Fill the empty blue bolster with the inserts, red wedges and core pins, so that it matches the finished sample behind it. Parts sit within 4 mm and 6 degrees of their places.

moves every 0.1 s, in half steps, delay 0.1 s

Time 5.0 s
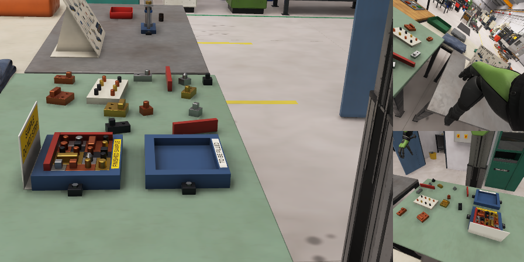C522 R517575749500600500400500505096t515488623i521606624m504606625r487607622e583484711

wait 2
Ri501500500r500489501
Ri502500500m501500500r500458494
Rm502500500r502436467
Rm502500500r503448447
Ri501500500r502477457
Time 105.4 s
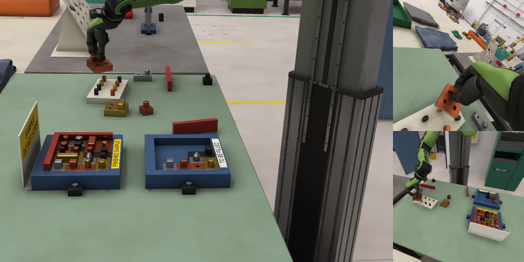C522 R430608657497600506442493581011t516534625i523560625m507559625r490543556e506552678

hold
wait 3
R501496496
R502496494
hold
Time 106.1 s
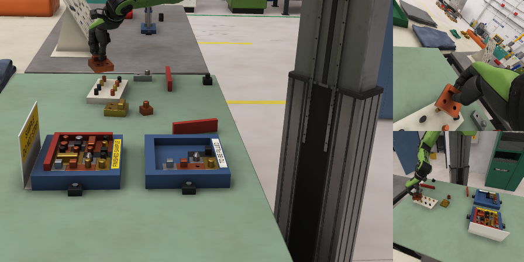C522 R431608658497600506443493582011t516534625i523560625m507559625r490543556e506552679

hold
hold
R501496496 B497500503
Rt501526489 B488500512
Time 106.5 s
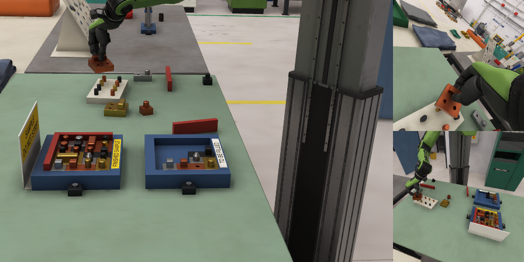C522 R431608657497600506443493582011t516534625i523560625m507559625r490543556e506552678

B476499526
R507494498 B464499540
B454498550
B446497559
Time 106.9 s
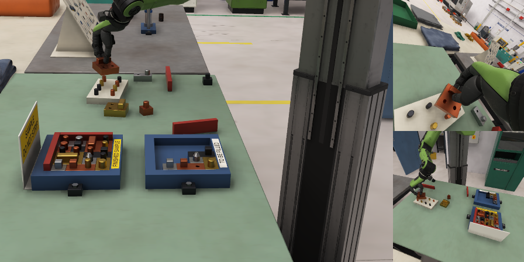C522 R436609652497600506436494576011t516534625i523560625m507559625r490543556e510552679

R503494497 B441496566
B437496568
B437496567
B439496565
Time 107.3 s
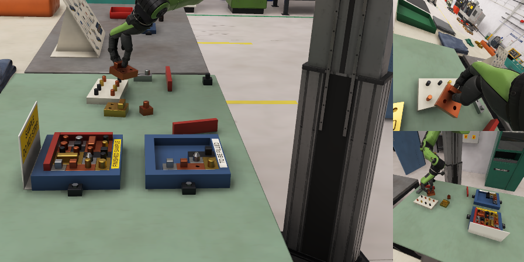C522 R451608640496600505422494562011t516534625i523560625m507559625r490543556e517552681

B445496560
B451497551
R499500496 B461498539
Ri499489496m498487493 B472499528
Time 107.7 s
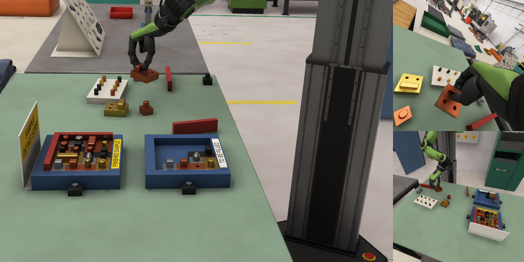C522 R466608633495600504412494547011t516534625i523560625m507559625r490543556e524552685

R499500496 B485499516
R499500496 B497499507
B506499512
B512499528
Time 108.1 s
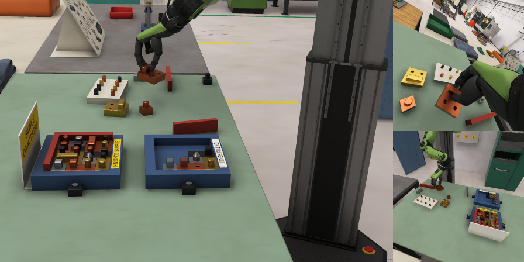C522 R470608632494600504410493543011t516534625i525559625m506559625r490543556e526552687

R502496490 B518500545
B523500557
R505496491 B526501566
B528501573
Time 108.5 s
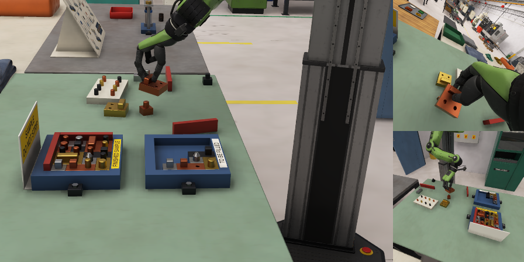C522 R474608603494600503405494531011t516534625i525559625m506559625r490543556e523552669

B529502574
B529502573
B527501567
B524501558
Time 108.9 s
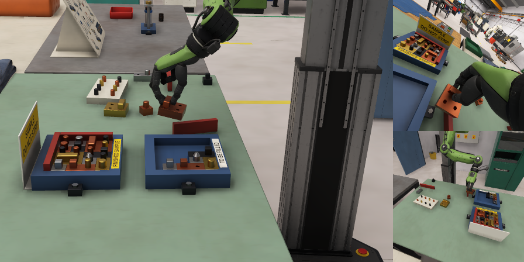C522 R489608560494600502401494510011t516534625i525559625m506559625r490543556e523552635

B519501548
B513501534
R502496505 B506500516
R500496506
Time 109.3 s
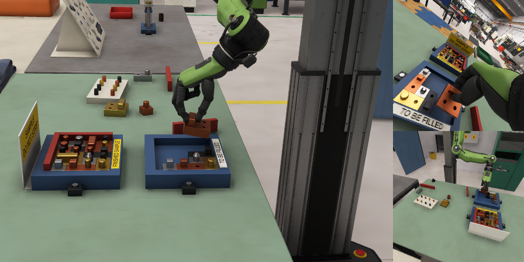C522 R503608537494600501400494498011t516534625i525559625m506559625r490543556e527552613

hold
hold
hold
hold
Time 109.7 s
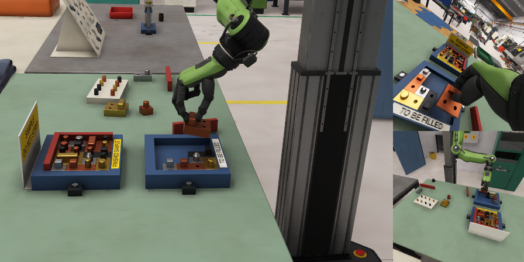C522 R502608538493600501400493498011t516534625i525559625m506559625r490543556e527552612

hold
hold
R501502509500490500500
R500510513500482500500
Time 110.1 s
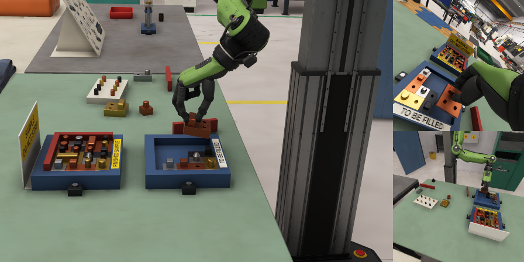C522 R502608538493600501400493497011t516534625i525559625m506559625r490543556e527552613

R501516509500486500500
R503516503499492497500
hold
hold
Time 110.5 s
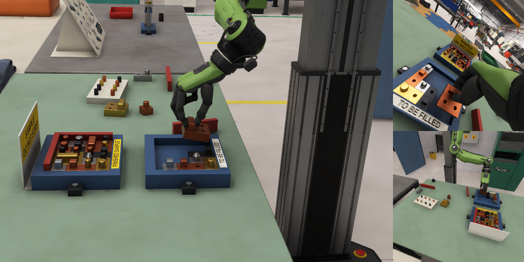C522 R502612540493600500401493488011t516534625i525559625m506559625r490543556e526551617

hold
hold
hold
R503498499
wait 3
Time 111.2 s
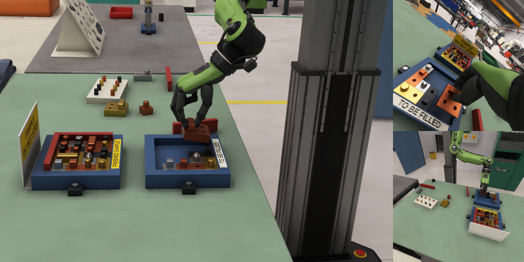C522 R502612540493600500401493488011t516534625i525559625m506559625r490543556e526551617

R505518498499502496500
R504540495501502492500
R503540497501502492500
R503528497
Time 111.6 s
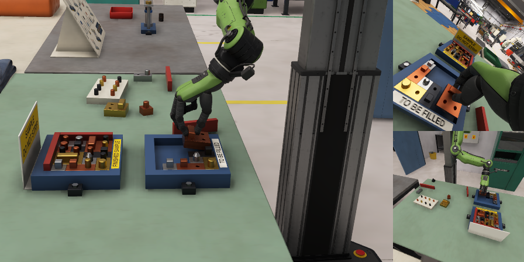C522 R502618539497600500401497489011t516534625i525559625m506559625r490543556e528553615

R502518501499500496500
R504512499
R508506496499498497500
R511502493499498497500
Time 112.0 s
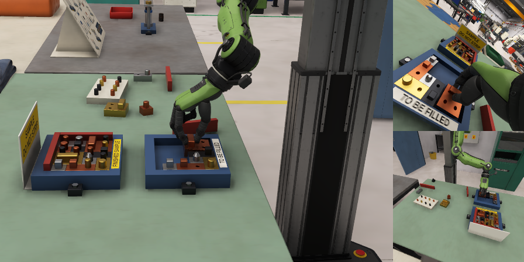C522 R502623539499600500401499489010t516534624i525560625m506559625r490543556e530555614

R511498493499500497500
R509498493
R506498494501500498500t501524490i497488495
R505498498
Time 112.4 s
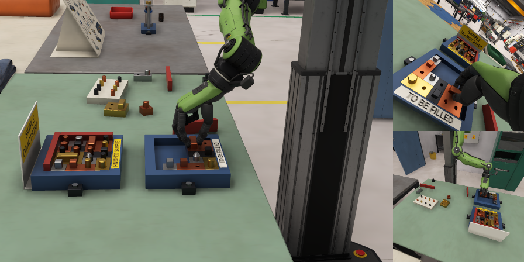C522 R503623538501600500401501489010t515535624i525560625m506560625r490543556e531555613

hold
hold
R503500499t501512496i499493498m500492497
Rt501500500i500499500m500499500
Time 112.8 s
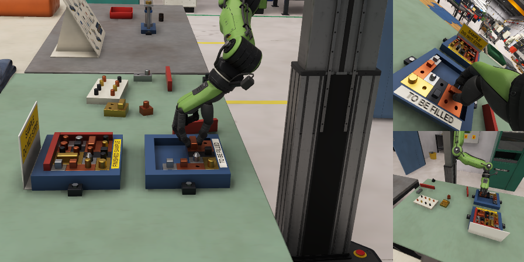C522 R504623538501600500401501489010t515535624i524560625m506560625r490543556e532555613

R502498501500500500500t500499500i500502500m500501500
Rt500497500i500503500m500502500
Rt500497500i500503500m500503500
R501498503i500502500
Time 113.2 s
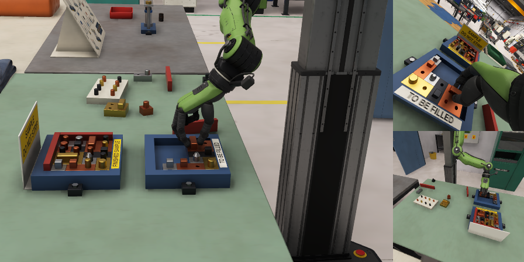C522 R504623537501600500401501489016t515532624i524563625m506563626r490543556e532555613

R501486503499500502500i500500499
R499472502501502504500t500498500i500499500m500500499r500499502
R499466502501502504500t500499500r500499505
R502468501501502504500r500499506
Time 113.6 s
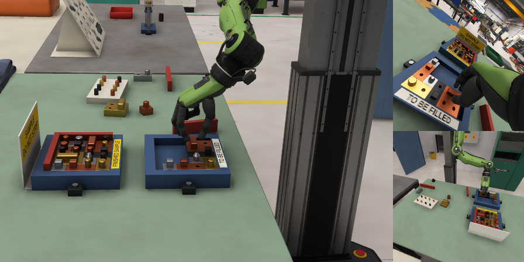C522 R504619538499600500401499489019t515530624i524564625m506564625r490542557e530555613

R502476501r500499505
R500486500499500502500r500499505
R501492498r500499504
hold
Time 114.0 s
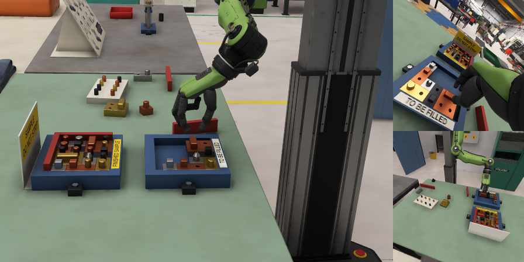C522 R504614538496600500401496490019t515530624i524564626m506564625r490541564e529553614

R500500500r500500502
Rr500500501
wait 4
R500500500
hold
hold
B500500498
B500500491
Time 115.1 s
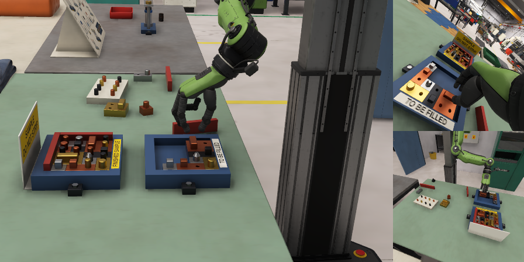C522 R504614538496600500401496490019t515530624i524564626m506564625r490540566e528553614

B500500480
R499500502 B500500468
R497500503500500500500 B500500458
B500500450
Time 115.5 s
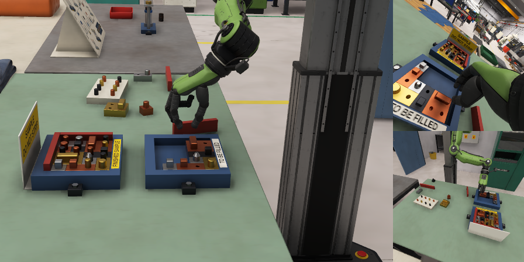C522 R498614544496600500400496495019t515530624i524564626m506564625r490540566e527553619

B500500443
B500500436
B500500430
B500500426
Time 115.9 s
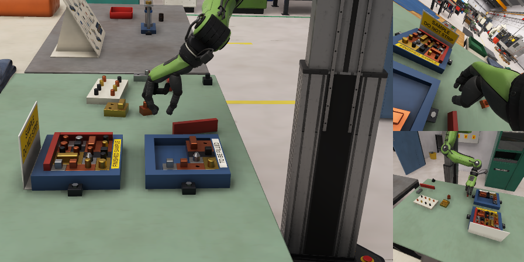C522 R482614567496600501401496513019t515530624i524564626m506564625r490540566e524553636

R501500503 B500500423
B500500422
B500500421
R500498500 B500500423
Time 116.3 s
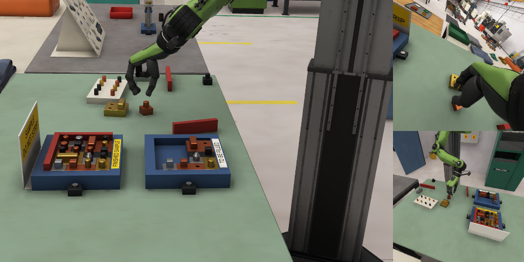C522 R468615602497600502406496535019t515530624i524564626m506564625r490540566e524553659

B499500425
B499500430
B500500435
B500500442
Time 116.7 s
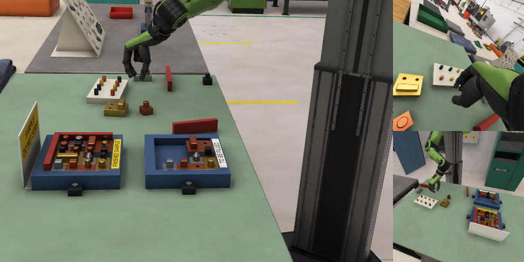C522 R462615634497600502416496553019t515530624i524564626m506564625r490540566e530553681

B500500450
B500500459
R501498498 B500500469
B500500479
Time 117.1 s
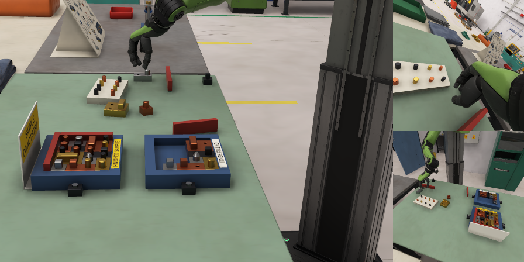C522 R462615663497600503427496568019t515530624i524564626m506564625r490540566e536553695

B500500490
R499500497
hold
hold
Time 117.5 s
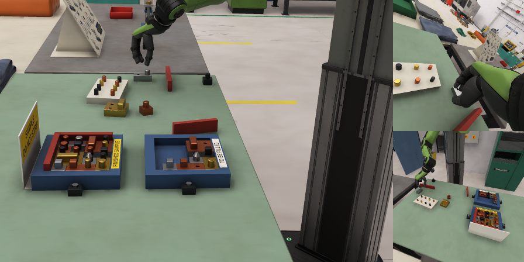C522 R463614669497600503430496571019t515530624i524564626m506564625r490540566e538553698

hold
R501500503500502500500t500499500i500501500m500501500
R498500510500514500500t500491500i500509500m500509500
R497500520502530501500t500484500i500516500m500515500
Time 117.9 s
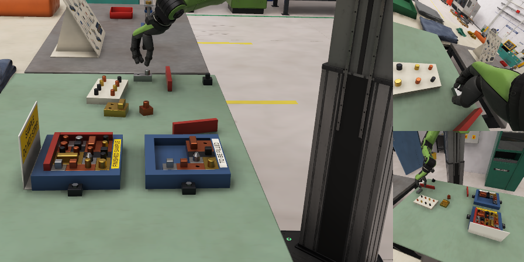C522 R463615669498600503430496571019t515530624i524564626m506564625r490540566e538553698

R495498530502544501500
R495500538504554501500
R496502541506560502500
R498506540506558502500
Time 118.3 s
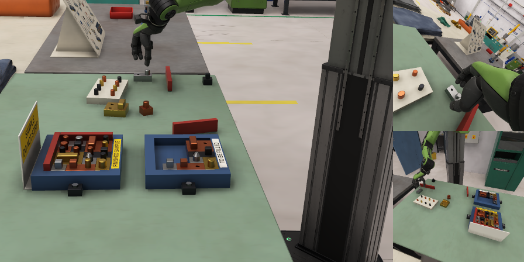C522 R462615675498600505455495589049t515515624i524579626m506579625r490540566e534553693

R500514530503546503500
R501520522501532503500
R502518513500520500500
R502512505500510500500
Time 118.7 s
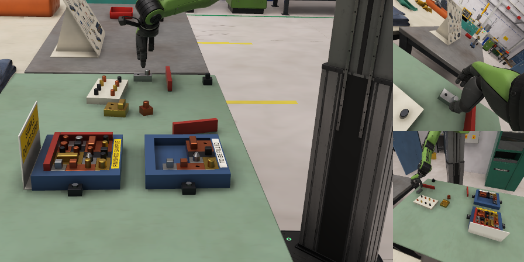C522 R462618682499600508489492599051t515514624i524580626m506579625r490540566e529553685

R502506501
hold
hold
hold
hold
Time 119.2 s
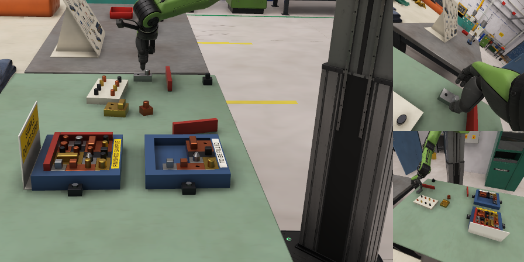C522 R462620683499600508494492599051t515514624i524580626m506579625r490540566e529553684

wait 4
R499500502
hold
hold
hold
R499518502498498499500t500506500i500495500m500496500
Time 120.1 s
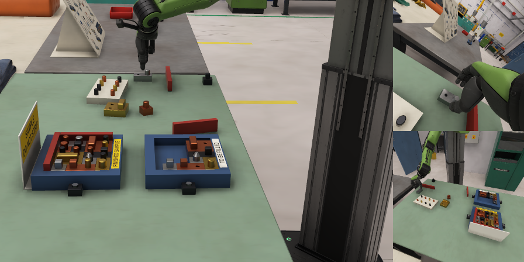C522 R462620683499600508493492599051t515514624i524580626m506579625r490540566e529553684

R501536503496498501500
R501540503494498500500i500495500m500496500
R500536500494500500500t500504500i500494500m500496500
R500528500t500504500i500494500m500496500
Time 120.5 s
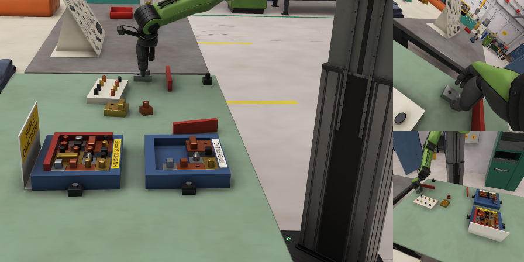C522 R462627683499600505492495600041t515519624i524575626m506575625r490540566e529554682

R500518500498500499500t500504500i500494500m500496500
Rt500504500i500494500m500496500
Rt500504500i500494500m500496501
Rt500504500i500494500m500496501
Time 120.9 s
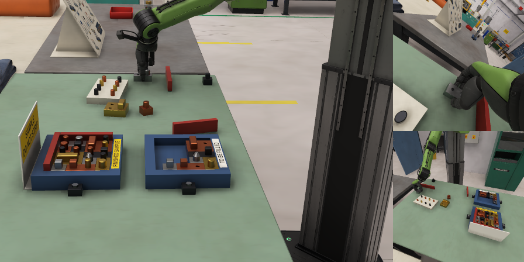C522 R461630683500600503492497600030t515523624i524567626m506570625r490540566e528554680

R500500500500500500500t500500499i500499499m500495500
Rm500494500
Rm500494500
R501500498t501507499i499495499m500498499
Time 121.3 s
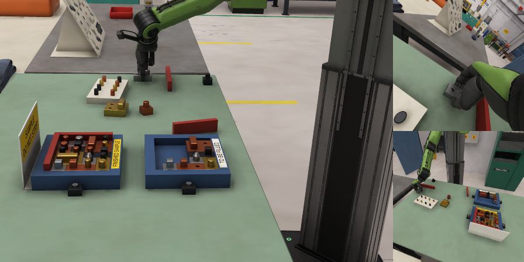C522 R461630684500600503493497600028t515523624i524566625m506565626r490540566e528554680

Rt502519496i498490498m500494496r500500497
Rt503529492i498486496m500490494
Rt503529490i498485495m500488494r500500497
Rt502528491r500500497
